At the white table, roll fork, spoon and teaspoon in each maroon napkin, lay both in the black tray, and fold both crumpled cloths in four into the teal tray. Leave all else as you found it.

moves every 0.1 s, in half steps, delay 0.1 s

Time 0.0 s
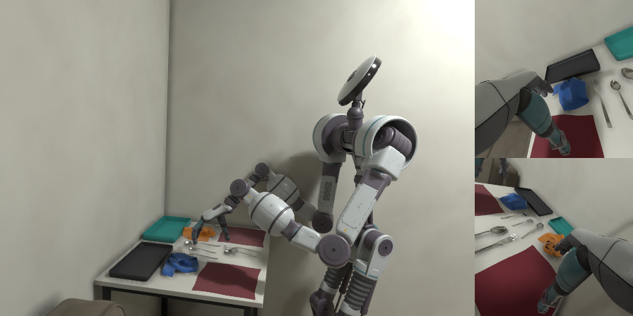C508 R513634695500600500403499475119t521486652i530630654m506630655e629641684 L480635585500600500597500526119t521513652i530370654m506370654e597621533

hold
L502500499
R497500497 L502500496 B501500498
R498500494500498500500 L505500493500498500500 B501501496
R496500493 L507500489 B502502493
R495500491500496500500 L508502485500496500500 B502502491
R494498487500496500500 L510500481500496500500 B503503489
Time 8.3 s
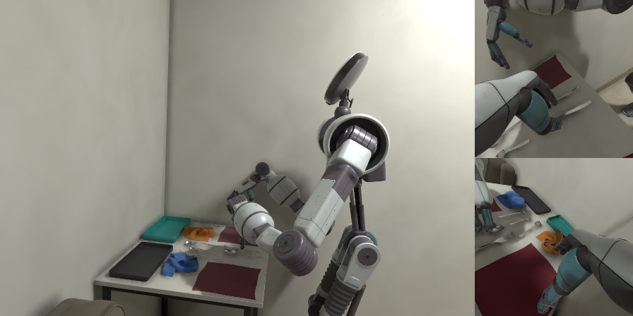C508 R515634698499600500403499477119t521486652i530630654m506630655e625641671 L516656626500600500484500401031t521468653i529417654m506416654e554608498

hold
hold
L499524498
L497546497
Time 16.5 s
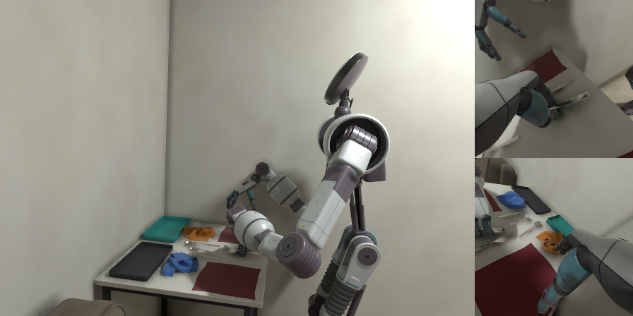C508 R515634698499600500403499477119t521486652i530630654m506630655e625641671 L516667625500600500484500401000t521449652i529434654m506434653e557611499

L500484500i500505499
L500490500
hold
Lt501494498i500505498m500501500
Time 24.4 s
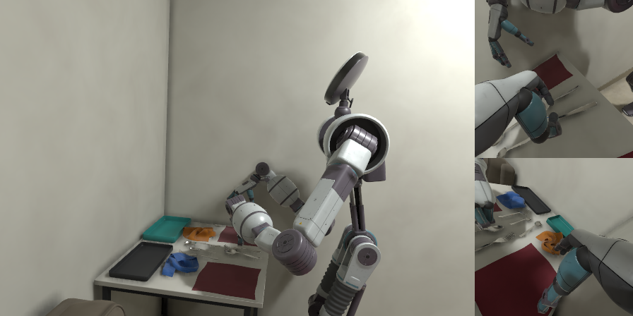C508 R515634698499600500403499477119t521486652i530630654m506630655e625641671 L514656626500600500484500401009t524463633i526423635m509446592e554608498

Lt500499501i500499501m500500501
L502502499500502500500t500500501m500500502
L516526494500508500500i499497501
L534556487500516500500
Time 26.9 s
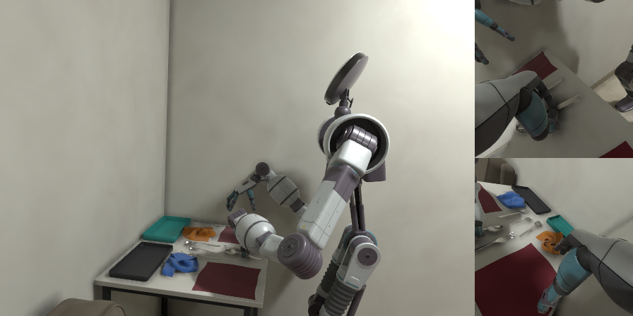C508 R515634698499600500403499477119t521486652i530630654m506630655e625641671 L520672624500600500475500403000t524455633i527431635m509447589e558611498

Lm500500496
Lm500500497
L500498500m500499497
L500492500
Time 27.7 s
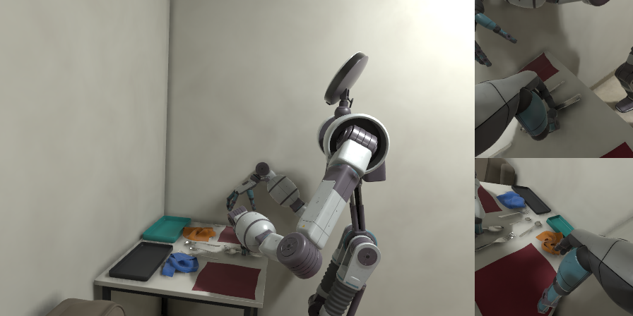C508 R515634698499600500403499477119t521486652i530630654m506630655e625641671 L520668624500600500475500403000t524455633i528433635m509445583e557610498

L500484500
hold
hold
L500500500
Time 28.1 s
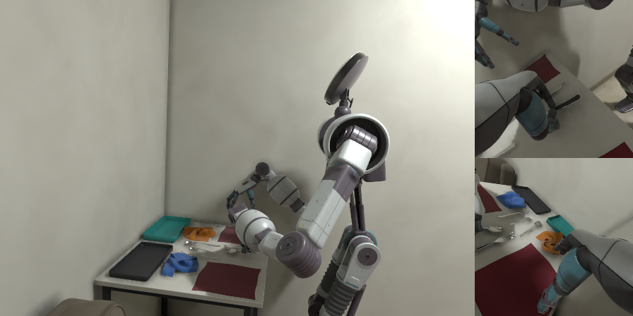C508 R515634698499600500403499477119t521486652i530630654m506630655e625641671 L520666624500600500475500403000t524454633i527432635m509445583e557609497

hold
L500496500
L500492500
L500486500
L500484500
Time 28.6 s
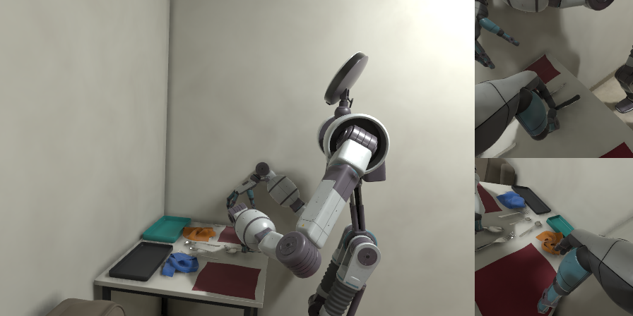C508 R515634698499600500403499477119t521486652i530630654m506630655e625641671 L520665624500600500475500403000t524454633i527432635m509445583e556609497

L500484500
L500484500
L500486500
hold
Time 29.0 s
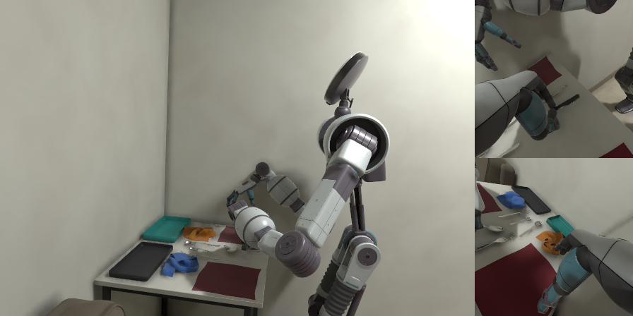C508 R515634698499600500403499477119t521486652i530630654m506630655e625641671 L520662624500600500475500403000t524454633i527432636m509445583e556608497

L498498501
hold
hold
L498496494500494500500
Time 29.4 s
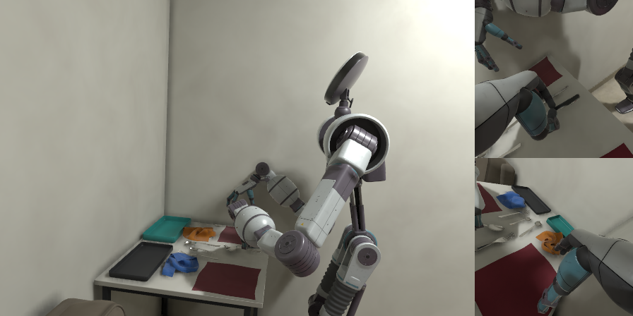C508 R515634698499600500403499477119t521486652i530630654m506630655e625641671 L520661624500600500475500403000t524454633i527432636m509445583e555608497

L495492485500486500500
L492490478500480500500
L489488472500476500500
L490488469500476500500
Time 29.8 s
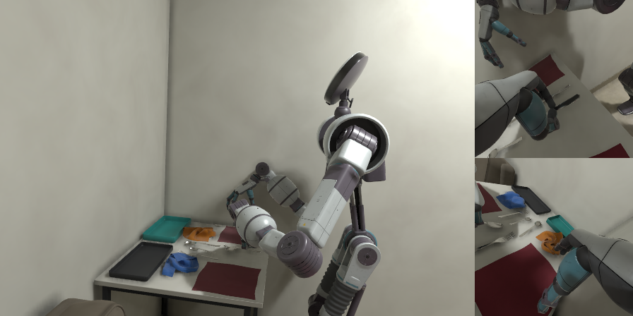C508 R515634698499600500403499477119t521486652i530630654m506630655e625641671 L519659621500600500486500401000t524454633i527432636m509445583e559607492

L489488472501474502500
L489492472501474502500
L489494472500474500500
L487494472500476500500
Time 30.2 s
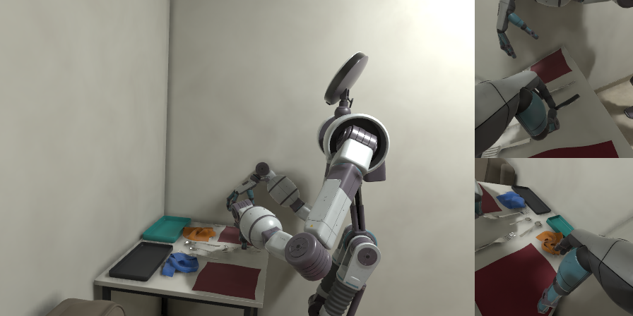C508 R515634698499600500403499477119t521486652i530630654m506630655e625641671 L517657615500600500504500400000t524454633i527432636m509445583e564606486

L487496472500476500500
L487498472500474500500
L488500471500474500500
L485500470498474501500
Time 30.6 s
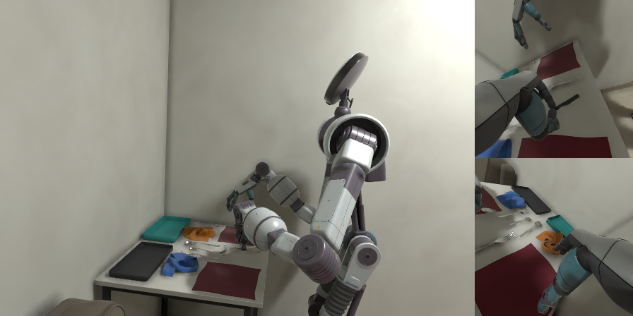C508 R515634698499600500403499477119t521486652i530630654m506630655e625641671 L514657609501600500523500403000t524454633i527432636m509445583e570605482

L487500472498474501500
L487500472501474502500
L485500470501476502500
L484500469498476501500
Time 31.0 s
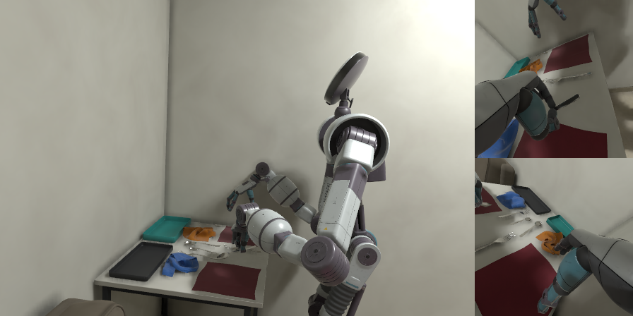C508 R515634698499600500403499477119t521486652i530630654m506630655e625641671 L511657603500600501541500409000t524454633i527432636m509445583e575605478

L484500472498474501500
L485500473500474500500t502497499
L485500473500474500500
L485500473498476501500
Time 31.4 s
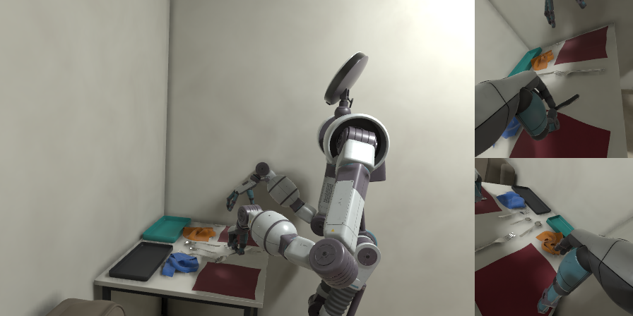C508 R515634698499600500403499477119t521486652i530630654m506630655e625641671 L508657597501600501557500418000t524454633i527432636m509445583e580605476

L485500473498476501500
L486500475498474501500
L486500475500474500500
L488500476500474500500
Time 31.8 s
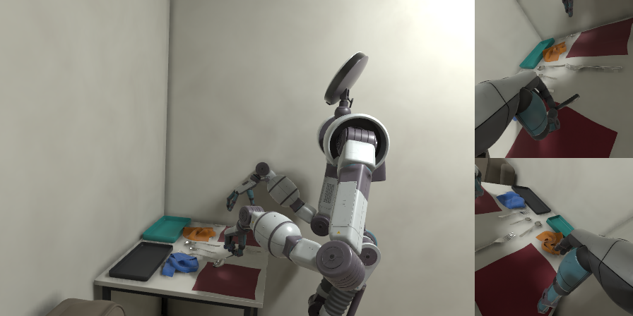C508 R515634698499600500403499477119t521486652i530630654m506630655e625641671 L505657591500600500571500429000t525454633i527432636m509445583e586607476

L488500476498474501500
L489500478498474501500
L490500479498476501500
L487500479498476501500
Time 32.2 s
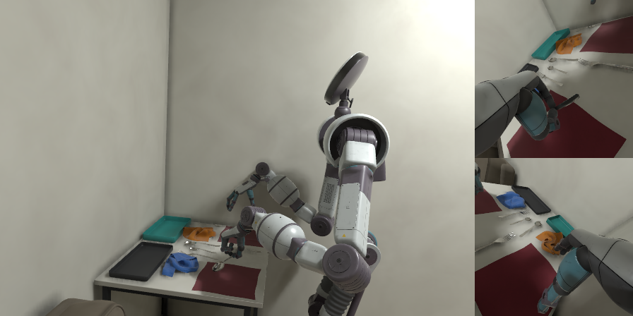C508 R515634698499600500403499477119t521486652i530630654m506630655e625641671 L502657586500600501583500444000t525454633i527432636m509445583e590609477

L489502481500474500500
L489504481500474500500
L489504481498474501500
L490506482498474501500
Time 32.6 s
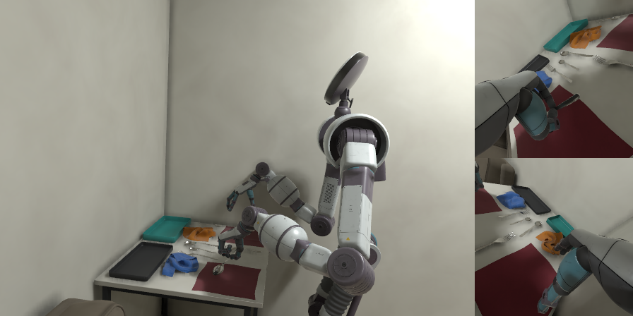C508 R515634698499600500403499477119t521486652i530630654m506630655e625641671 L500657582500600501592500460000t525454633i527432636m509445583e595613480

L490504482498474501500
L490506482497476500500
L490506482497476500500
L491508484498474501500
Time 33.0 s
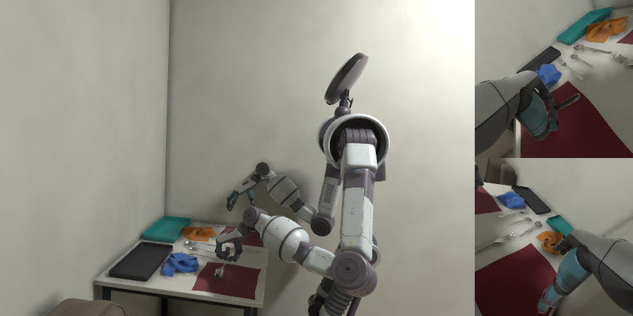C508 R515634698499600500403499477119t521486652i530630654m506630655e625641671 L498658578500600500597500477000t525454634i527432636m509445583e598617484

L493508485500474500500
L491506487500476500500
L492504488498478501500
L494506490498482501500
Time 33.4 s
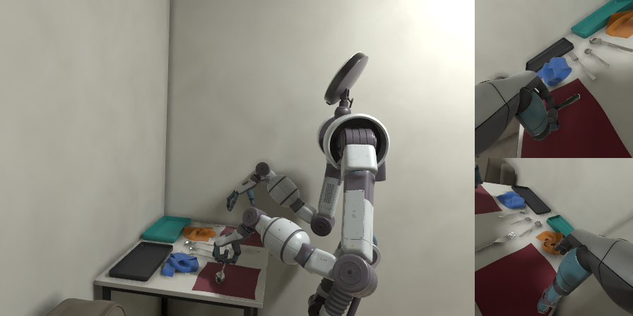C508 R515634698499600500403499477119t521486652i530630654m506630655e625641671 L496660575500600501600500495000t525454634i527432636m509445583e601621489

L495504494498488501500
L497502497497494500500
L499500498
hold
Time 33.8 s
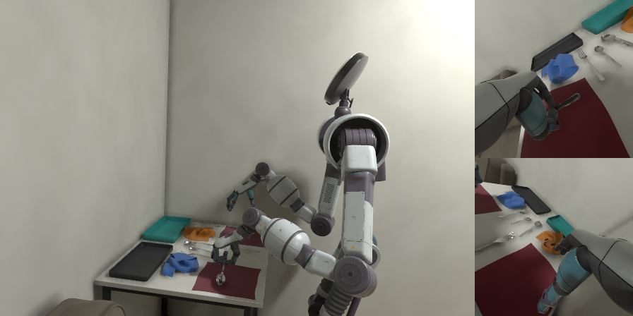C508 R515634698499600500403499477119t521486652i530630654m506630655e625641671 L495661574500600500600500503000t525454634i527432636m509445583e602623492

L500500500500500500500
L500502500
L501514502
L501528502500502500500
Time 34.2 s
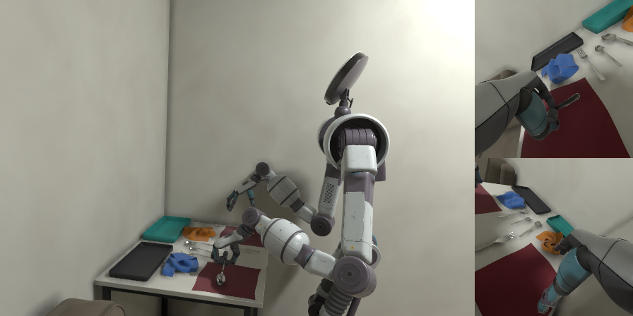C508 R515634698499600500403499477119t521486652i530630654m506630655e625641671 L495662574500600500600500503000t525454634i527432636m509445583e602623492

L501530502
L500520500
L500514500t500496498e500498497
L501516502
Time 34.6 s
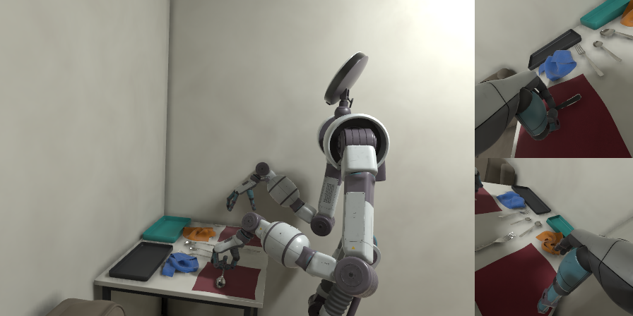C508 R515634698499600500403499477119t521486652i530630654m506630655e625641671 L495667574500600500600500502000t525454634i527432635m509445583e603623492

L500516500
L500516500
L500514500
L500514500
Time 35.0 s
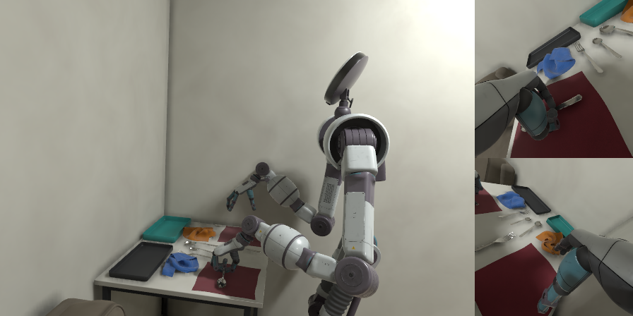C508 R515634698499600500403499477119t521486652i530630654m506630655e625641671 L495670574500600500600500502000t524454633i527432635m509445583e604624492

L500510500
hold
hold
hold
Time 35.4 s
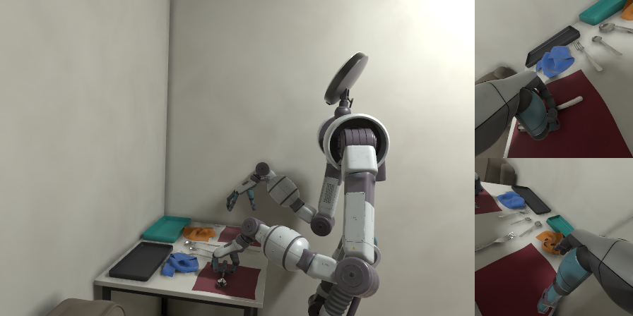C508 R515634698499600500403499477119t521486652i530630654m506630655e625641671 L495671574500600500600500502000t524454633i527432636m509445583e604624493

Lt500498499i500501500
Lt501500500i500501500
Lt500501500i500499500
hold
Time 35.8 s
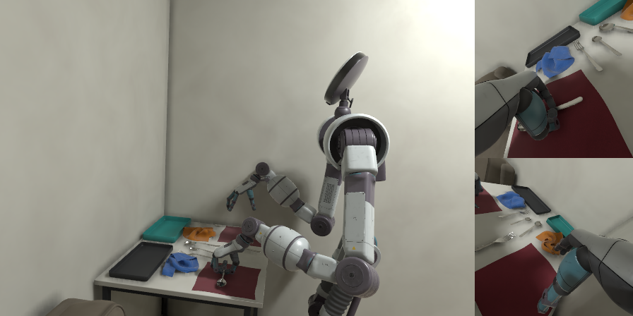C508 R515634698499600500403499477119t521486652i530630654m506630655e625641671 L495671574500600500600500502000t524454633i527432636m509445583e604624493

Lt500502500i500498500
Lt500503500i500496500m500500502
Lt500506500i499493500m500500506
Lt500508500i499491500m500500507
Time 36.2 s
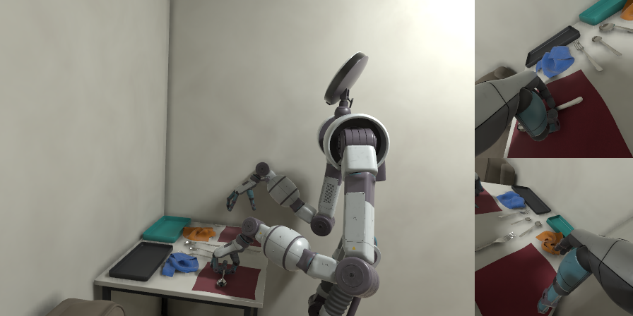C508 R515634698499600500403499477119t521486652i530630654m506630655e625641671 L495671574500600500600500502000t524457633i527428636m509445585e604624493

Lt500505500m500500507
hold
hold
Lm500500501
L500494500
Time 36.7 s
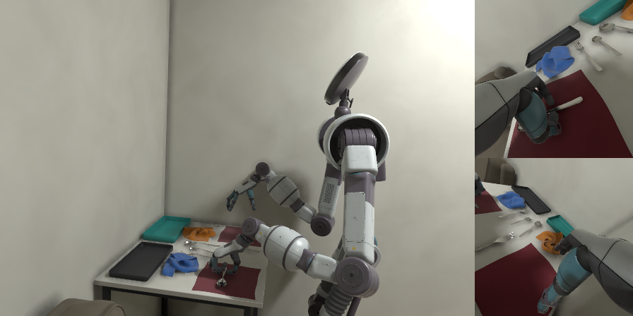C508 R515634698499600500403499477119t521486652i530630654m506630655e625641671 L495671574500600500600500502009t524462633i526421636m509446592e604624493

L500486500
L500468503
L501448507
L499448508
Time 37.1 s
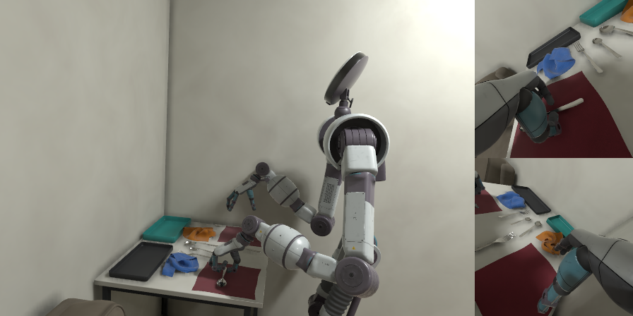C508 R515634698499600500403499477119t521486652i530630654m506630655e625641671 L495666574500600500600500502009t524462633i526421636m509446592e603624492

L500472506
hold
L500500500
hold
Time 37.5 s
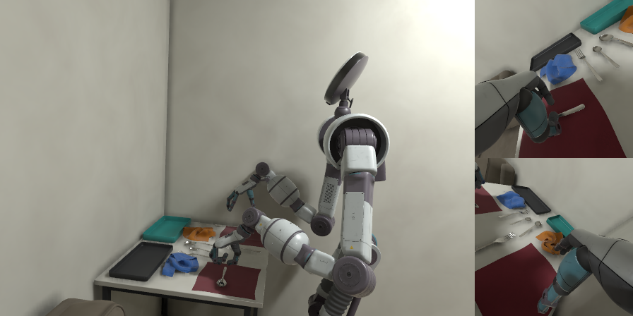C508 R515634698499600500403499477119t521486652i530630654m506630655e625641671 L495661575500600500600500502009t524462633i526421636m509446592e602624493

L502498506500504500500
L506498513500512500500
L509494523500522500500e484486482
L512492532500528500500e479482478
L514492538500532500500
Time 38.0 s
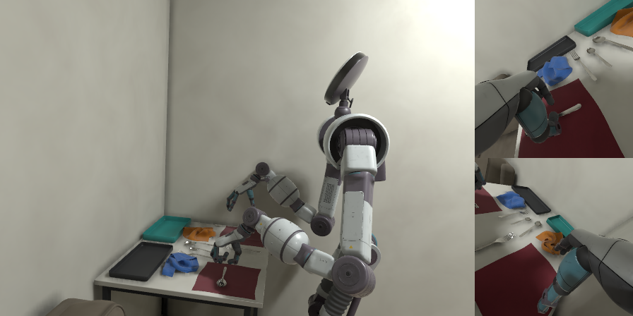C508 R515634698499600500403499477119t521486652i530630654m506630655e625641671 L497660579500600500600500491009t524462633i526421636m509446592e599621490

L515492542502534499500
L517492541502534499500
L515492540503534500500
L514492541503534500500
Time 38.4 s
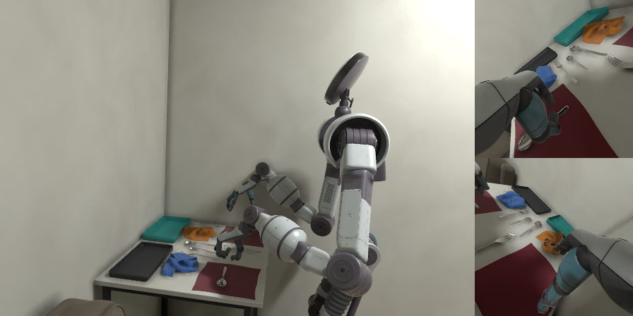C508 R515634698499600500403499477119t521486652i530630654m506630655e625641671 L500658588500600499594500465009t524462633i526421636m509446592e594618487

L515496542502534499500
L515496542502534499500
L518498543502534499500
L518498543502534499500
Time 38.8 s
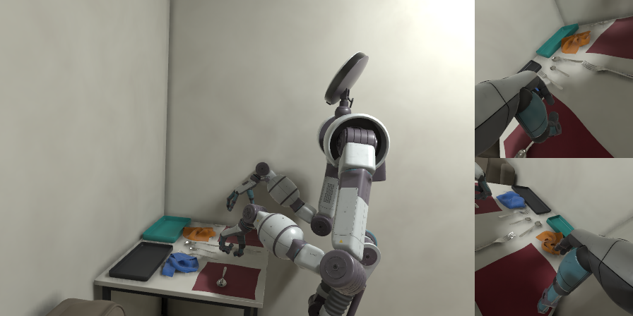C508 R515634698500600500403500477119t521486652i530630654m506630655e625641671 L503658596500600500584500446009t524462633i526421636m509446592e588616486

L518500543502534499500
L516500544502534499500
L519500544500534500500
L519500544500532500500
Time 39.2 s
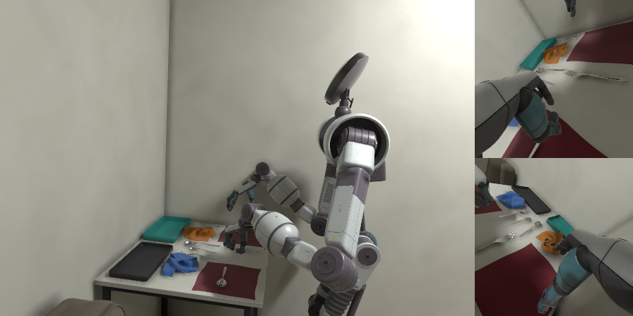C508 R515634698500600500403500477119t521486652i530630654m506630655e625641671 L507658605500600500568500427009t524462633i526421636m509446592e580614487

L519500544502532499500
L520500546502534499500
L520502546502534499500
L520502546502534499500
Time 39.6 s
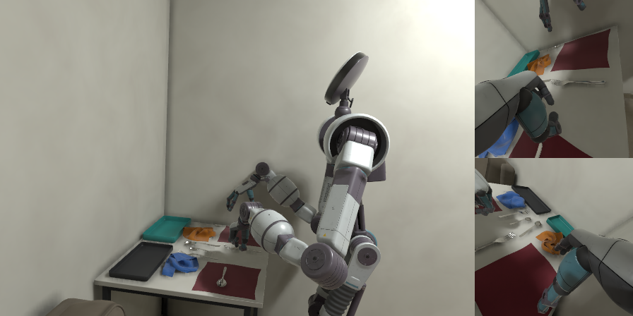C508 R515634698499600500403500477119t521486652i530630654m506630655e625641671 L511658615500600499548500413009t524462633i526421636m509446592e573614491

L520502546502534499500
L519502547502534499500
L517502548502532499500
L517502551502532499500
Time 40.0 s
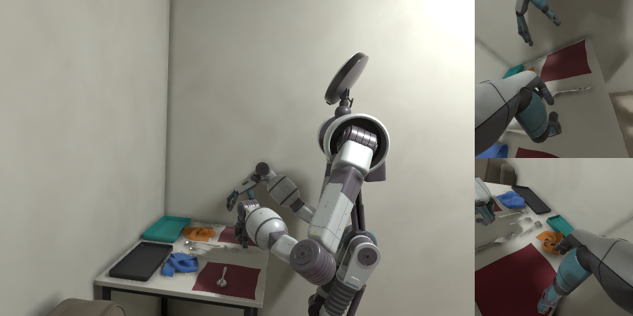C508 R515634698500600500403500477119t521486652i530630654m506630655e625641671 L515658624500600500526500403009t524462633i526421636m509446592e565613496

L517504551500534500500
L516510552500534500500
L513520549500530500500
L511524543502526499500
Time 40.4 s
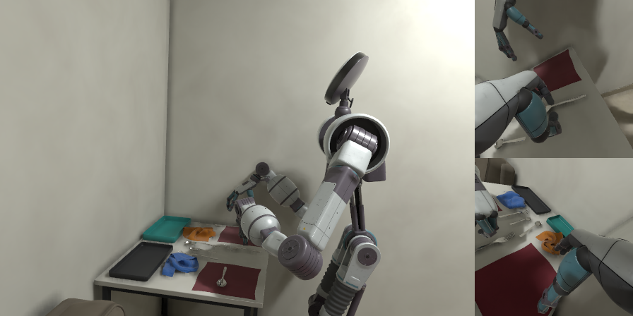C508 R515634698500600500403500477119t521486652i530630654m506630655e625641671 L519661636499600500499500400009t524462633i526421636m509446592e557614505

L509522535502520499500
L505516525500512500500
L502508509500506500500
hold
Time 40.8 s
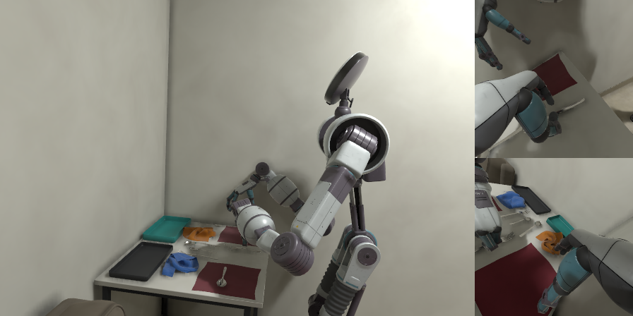C508 R515634698500600500403500477119t521486652i530630654m506630655e625641671 L520664642500600500489500401009t524462633i526421636m509446592e554615511

L500500500
hold
L503512500
L507532496500504500500
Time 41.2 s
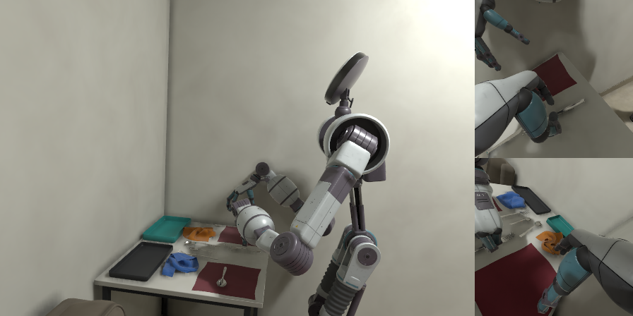C508 R515634698499600500403499477119t521486652i530630654m506630655e625641671 L520664642500600500489500401009t524462633i526421636m509446592e554615511

L512542495500506500500
L506534498
L500520500500502500500
L500510500
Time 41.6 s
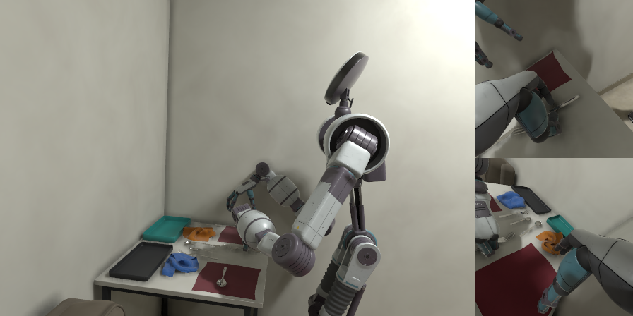C508 R515634698499600500403499477119t521486652i530630654m506630655e625641671 L521671641500600500486500401009t524462633i526421636m509446592e556616511

hold
hold
Lt500496500i500504500
Lt500495500i500506500
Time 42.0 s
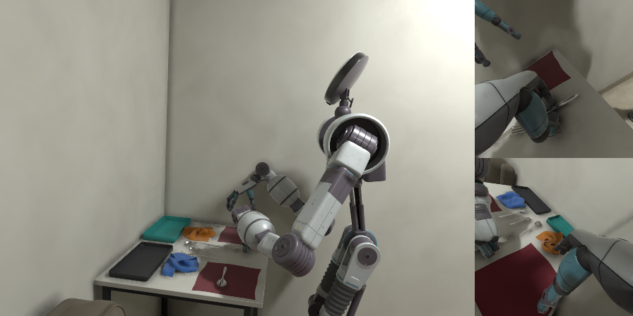C508 R515634698499600500403499477119t521486652i530630654m506630655e625641671 L521672641500600500486500401008t524462633i526422636m509446592e556616511

hold
Lt500497500i501506500
Lt500498500i501506500
Lt500497500i501506500
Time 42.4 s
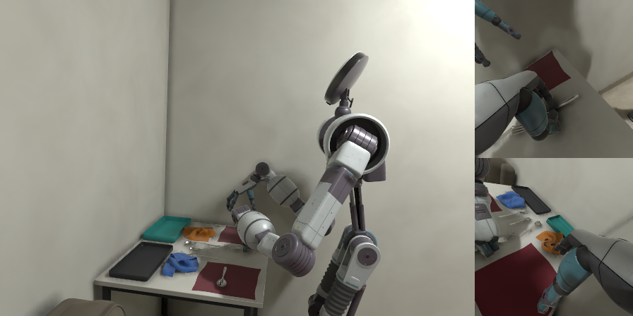C508 R515634698499600500403499477119t521486652i530630654m506630655e625641671 L521672641500600500486500401000t524457634i527429636m509446592e556616511

Lt500496500i501506500
Lt500496500
Lt500500499i500502499
Lt500498498i500503497m500500498
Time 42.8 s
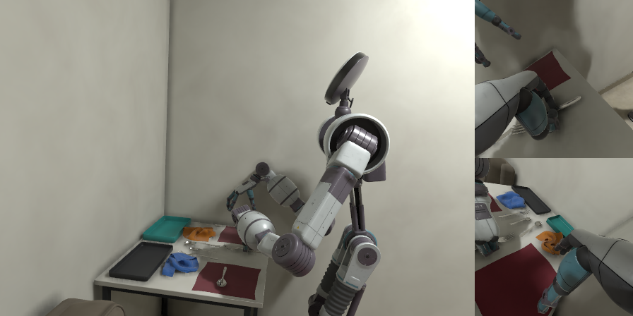C508 R515634698499600500403499477119t521486652i530630654m506630655e625641671 L522672641500600500486500401000t524456633i528434636m509446592e556616511

Lm500501496
Lt501496498i501503498
Lm500500496
L500498500m500500496
L500490500m500500496
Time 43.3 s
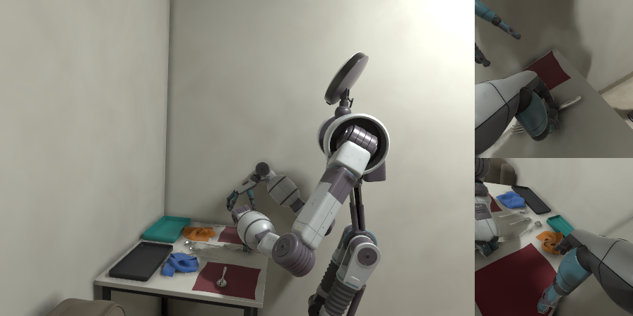C508 R515634698499600500403499477119t521486652i530630654m506630655e625641671 L522672641500600500486500401000t524455633i528434635m509446587e556616511

L500484500
L500482500m500499498
L500482500
L498480501
